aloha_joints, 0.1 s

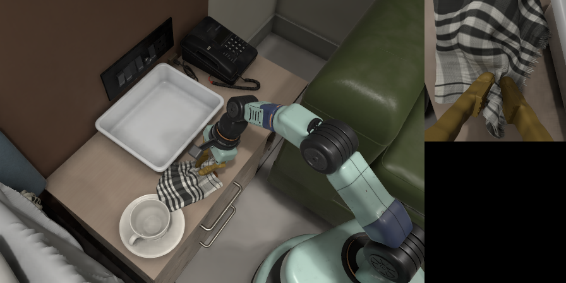R joints -20 53 70 27 52 93, 413 215 23, -1 38 -92, 100 2 0, 4. Torso joints 299. Camera 64 370 811, 45 -23 -86, -39 -92 4
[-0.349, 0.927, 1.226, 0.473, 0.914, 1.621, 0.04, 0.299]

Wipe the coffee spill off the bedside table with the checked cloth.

[-0.277, 0.961, 1.166, 0.459, 0.965, 1.572, 0.00, 0.299]
